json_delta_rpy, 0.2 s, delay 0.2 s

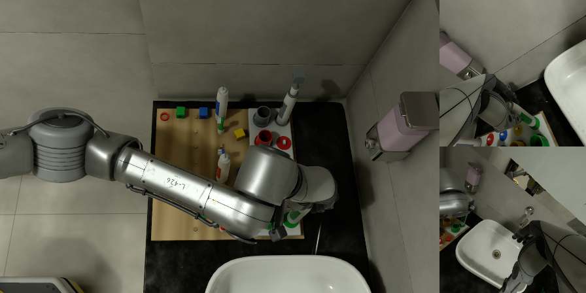R 619 60 388, 0 0 -100, 100 0 0, 104, tips 9 -10 133, 25 112 135, 7 113 135, -11 113 131. L 826 338 157, 0 0 -100, -98 -20 0, 18, tips 16 -34 134, 26 -68 135, 6 -67 135, -11 -47 60. Camera 622 135 926, 4 39 -92, 100 0 5

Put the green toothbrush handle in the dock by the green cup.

{"right": {"position": {"x": 0.0, "y": -0.1, "z": 0.0}}, "left": {"position": {"x": 0.2, "y": -0.4, "z": 0.0}, "grip": 0.03}}
